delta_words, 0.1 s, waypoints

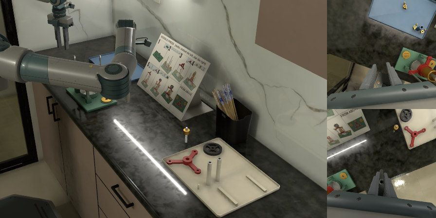R -136 898 1644, 0 100 -1, 1 -1 -100, 14. L -512 943 2165, 0 100 1, 88 1 -48, 37. Base. Camera 1140, 1 52 85, 100 -1 0

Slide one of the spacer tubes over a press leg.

R left 58 up 19 away 72 tipaway 0 close 14 L right 1 down 1 near 1 B500500500
